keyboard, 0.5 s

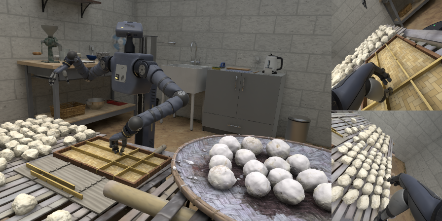R -737 301 1796, 0 100 0, -71 0 -71, 96, tips 15 -12 123, 21 106 124, 4 106 125, -13 107 122, -28 104 102. L -221 560 1255, -7 100 4, 85 9 -52, 13, tips 15 -32 124, 24 -60 125, 6 -60 126, -10 -41 65, -22 -39 59. Base. Camera 623, 1 25 97, 100 -6 0

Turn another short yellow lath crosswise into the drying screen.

L> a70 r12 s53 k1 q23 j3 ring 0 1 1
